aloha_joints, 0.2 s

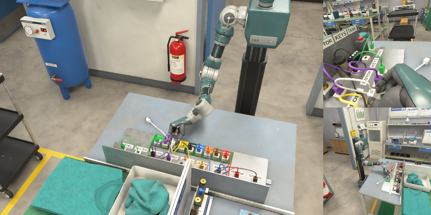R joints 16 13 -7 85 -33 -69 117, 628 -328 848, 69 -5 -73, -4 -100 4, 3, tips 19 34 124, 16 60 125, 7 45 63, -10 43 56, -22 42 51. Torso joints 751. Base. Camera 1578 -45 2003, -69 -24 -68, -29 96 -5
[0.281, 0.223, -0.116, 1.491, -0.584, -1.207, 2.041, 0.04, 0.019, 0.034, 0.124, 0.016, 0.060, 0.125, 0.007, 0.045, 0.063, -0.010, 0.043, 0.056, -0.022, 0.042, 0.051, 0.751, 0.000, 0.000, 0.000]

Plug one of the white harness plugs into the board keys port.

[0.289, 0.220, -0.111, 1.498, -0.567, -1.234, 2.013, 0.00, 0.020, 0.069, 0.106, 0.024, 0.022, 0.104, 0.007, 0.045, 0.063, -0.010, 0.043, 0.055, -0.022, 0.042, 0.051, 0.750, 0.000, 0.000, 0.000]
